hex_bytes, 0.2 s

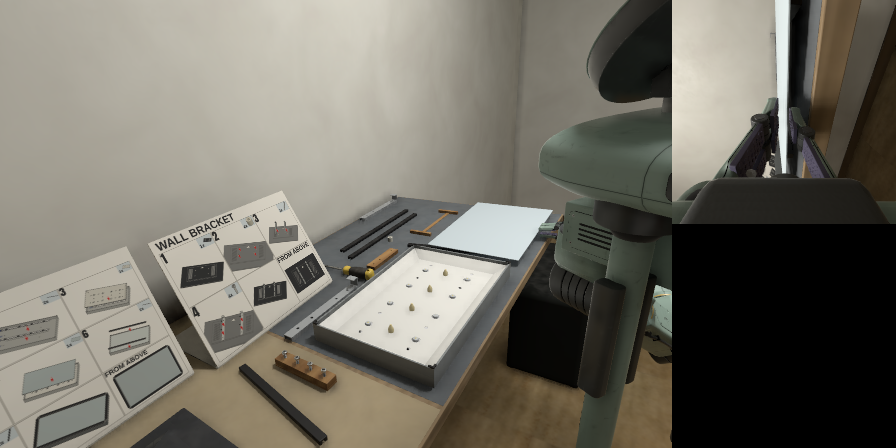R 635 520 1198, -79 10 60, 8 99 -6, 14. Base. Camera 548, -3 34 94, 100 9 0

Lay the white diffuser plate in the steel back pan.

8038018B6800800800E2C800800800
